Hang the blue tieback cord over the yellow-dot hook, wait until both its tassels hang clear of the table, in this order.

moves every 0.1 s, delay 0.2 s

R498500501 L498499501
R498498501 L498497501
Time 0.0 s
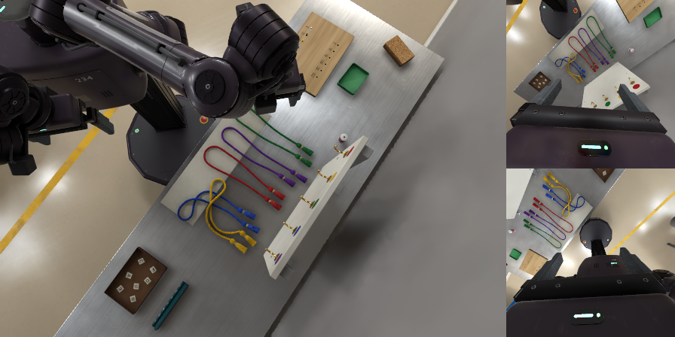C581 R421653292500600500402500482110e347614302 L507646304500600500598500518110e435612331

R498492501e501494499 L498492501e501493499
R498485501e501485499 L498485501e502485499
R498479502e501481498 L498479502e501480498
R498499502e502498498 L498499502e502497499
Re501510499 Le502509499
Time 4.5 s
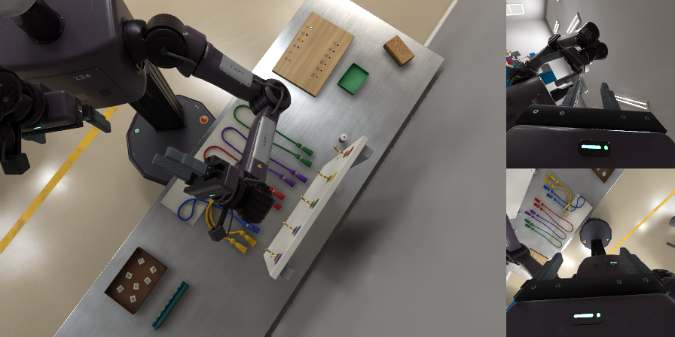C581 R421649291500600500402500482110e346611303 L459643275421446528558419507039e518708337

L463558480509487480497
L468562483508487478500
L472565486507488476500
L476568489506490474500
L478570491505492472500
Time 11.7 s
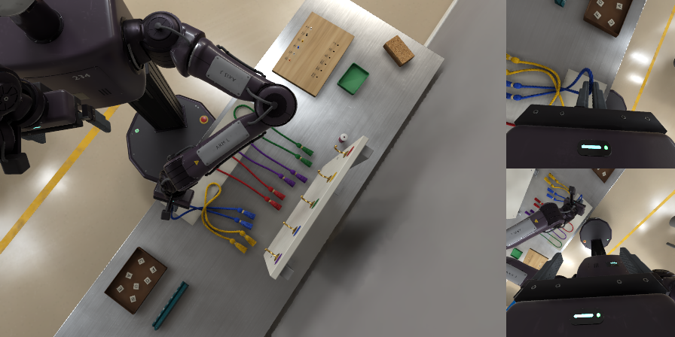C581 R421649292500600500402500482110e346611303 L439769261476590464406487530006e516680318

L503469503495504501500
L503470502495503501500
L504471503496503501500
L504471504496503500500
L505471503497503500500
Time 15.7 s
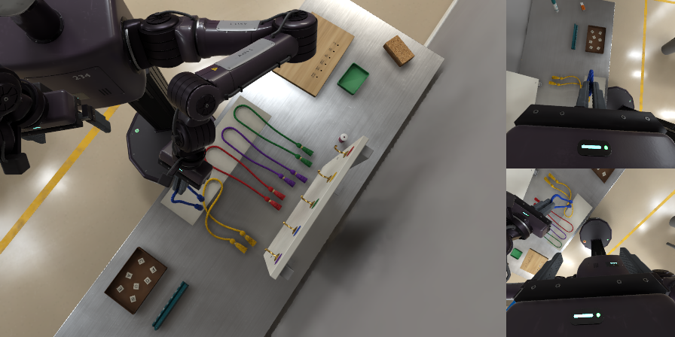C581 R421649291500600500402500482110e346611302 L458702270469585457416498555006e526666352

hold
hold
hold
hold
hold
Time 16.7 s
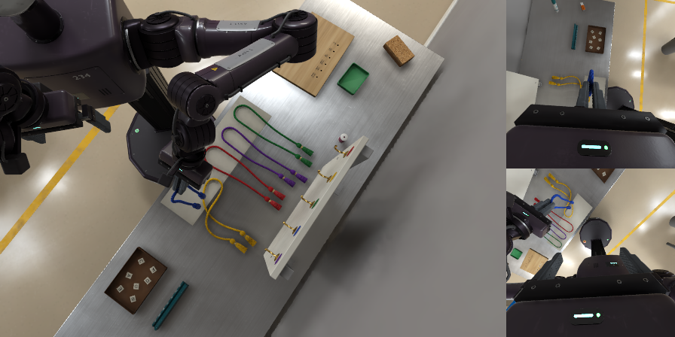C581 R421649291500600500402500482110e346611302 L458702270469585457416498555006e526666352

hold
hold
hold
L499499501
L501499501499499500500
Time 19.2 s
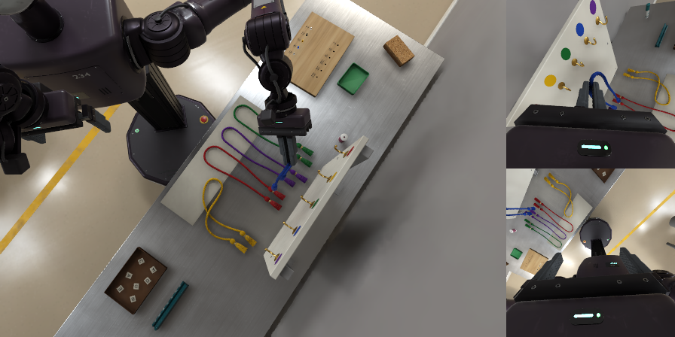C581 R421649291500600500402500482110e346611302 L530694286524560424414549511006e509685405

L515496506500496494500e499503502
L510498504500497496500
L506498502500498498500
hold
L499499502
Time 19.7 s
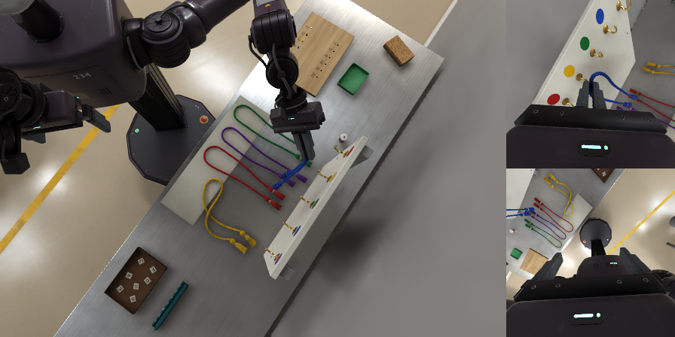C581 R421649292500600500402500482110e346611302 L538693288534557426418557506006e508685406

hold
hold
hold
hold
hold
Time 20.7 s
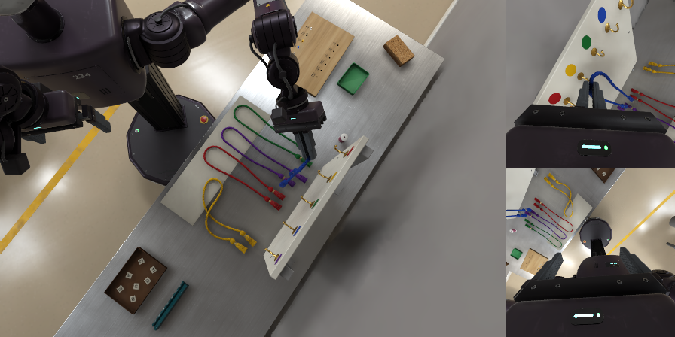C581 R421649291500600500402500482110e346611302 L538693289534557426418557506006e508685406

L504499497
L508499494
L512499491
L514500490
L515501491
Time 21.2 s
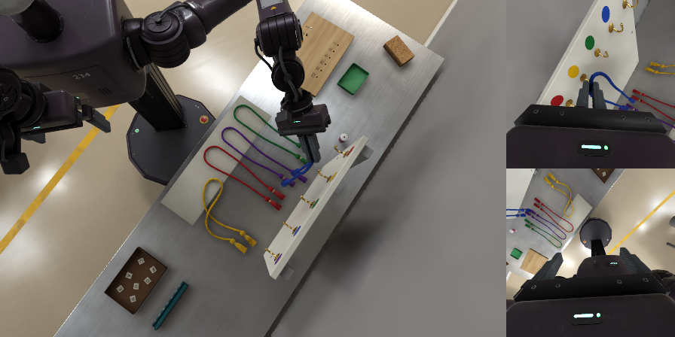C581 R421649292500600500402500482110e346611302 L542693286534558426418557506006e510684403

L513505496
L510508500
L506511503
L501513504e495504507
L499514503e496507505
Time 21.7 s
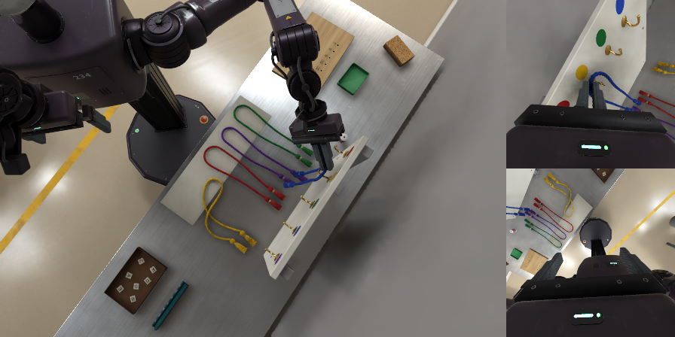C581 R421649291500600500402500482110e346611302 L550697283534558426418557506006e511683403

L499513502e497504503
L499510501
L498506501
L498503501
hold
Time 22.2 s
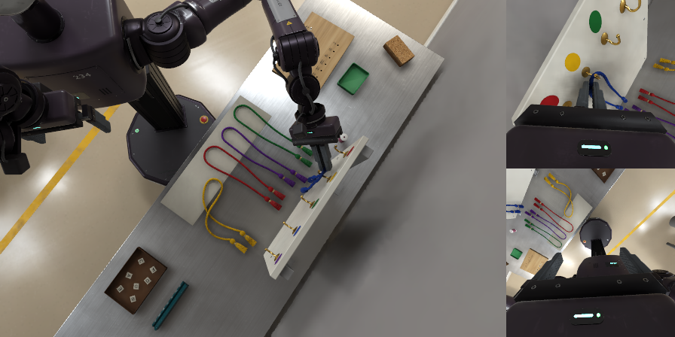C581 R421649291500600500402500482110e346611302 L550704284535558426418557506006e509685405

hold
hold
L499498501499500500515
L499498501499501500513
hold
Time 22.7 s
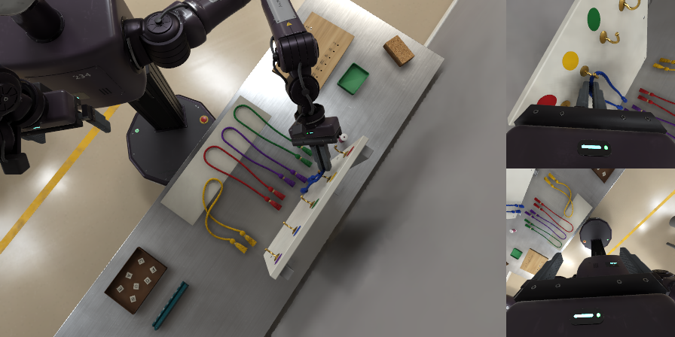C581 R421649292500600500402500482110e346611302 L550704284535557426418557506006e509685405

hold
hold
hold
L498498502
L496496506
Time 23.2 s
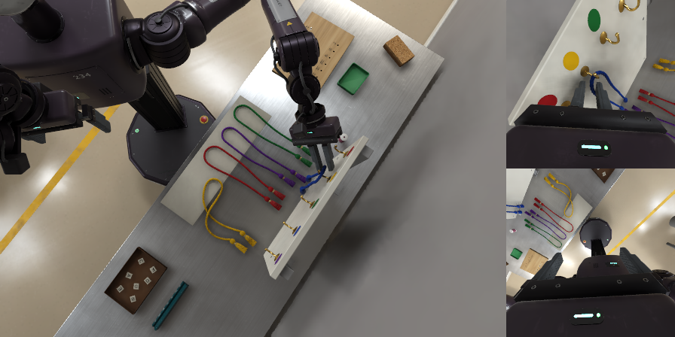C581 R421649292500600500402500482110e346611302 L550704284534557425418557506019e508685405

L494492510
L492487514
L491482517500500500515
L490476520
L489472520500500500527e497503502
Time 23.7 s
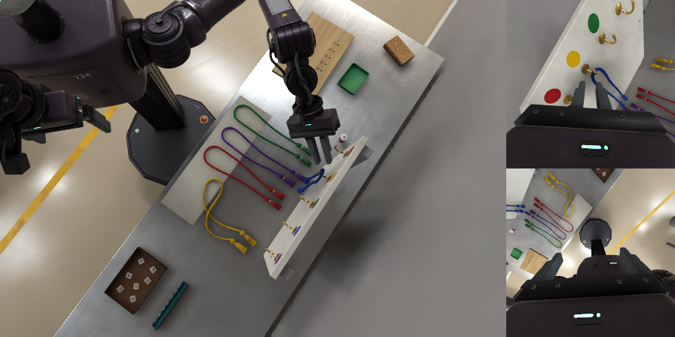C581 R421649292500600500402500482110e346611302 L547699289534557425418557506019e505685409

L491472519
L492476515500500500515
L494483510
L496490506e498493503
hold
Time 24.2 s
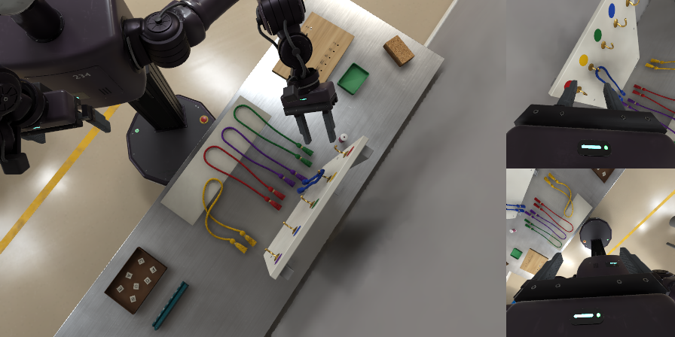C581 R421649292500600500402500482110e346611302 L543686298534557425418557506050e503686410

hold
hold
hold
hold
hold
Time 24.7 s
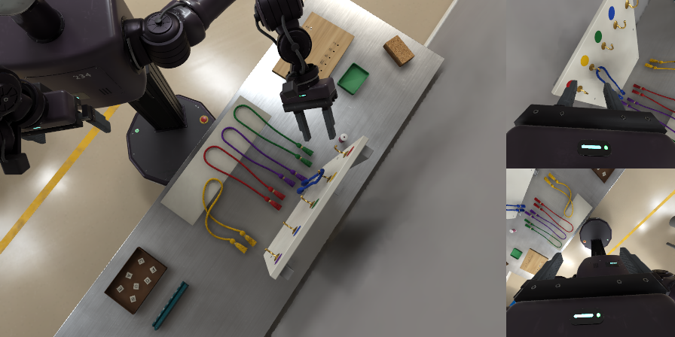C581 R421649291500600500402500482110e346611302 L543685299534557425418557506050e503684411

hold
hold
hold
hold
hold
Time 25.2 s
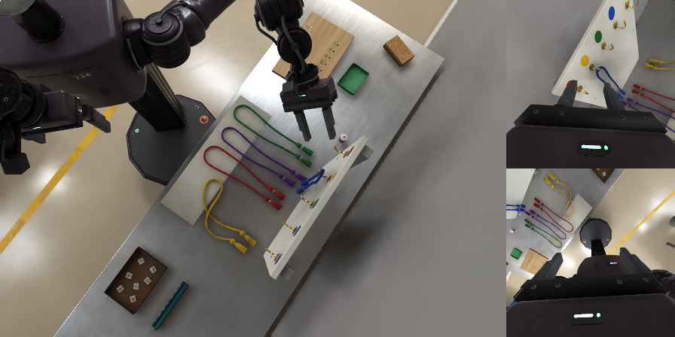C581 R421649292500600500402500482110e346611302 L543685299534557425418557506050e503684411

hold
hold
hold
hold
hold
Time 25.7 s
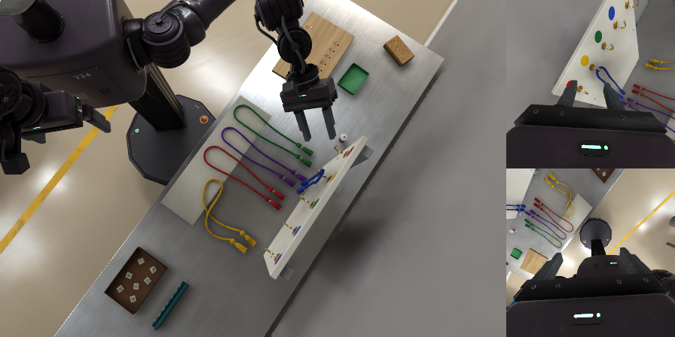C581 R421649292500600500402500482110e346611302 L543685299534557425418557506050e503684411

hold
hold
hold
hold
hold
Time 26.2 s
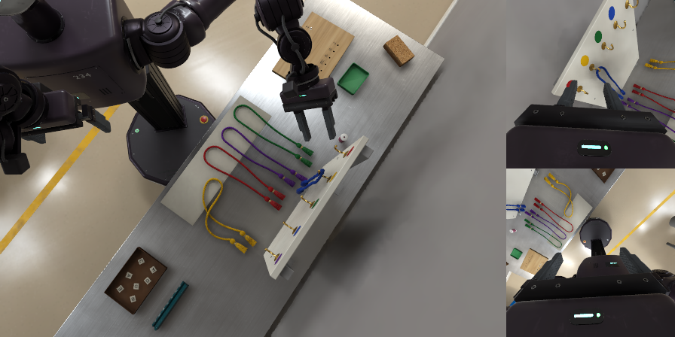C581 R421649292500600500402500482110e346611302 L543685299534557425418557506050e503684411

hold
hold
hold
hold
hold
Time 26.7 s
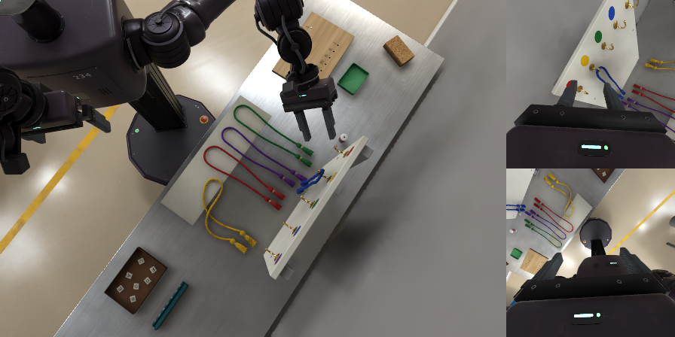C581 R421649291500600500402500482110e346611302 L543685299534557425418557506050e503684411

hold
hold
hold
hold
hold
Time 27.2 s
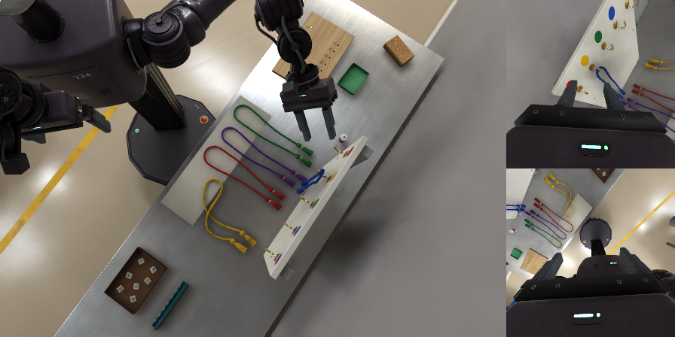C581 R421649292500600500402500482110e346611302 L543685299534557425418557506050e503684411

done
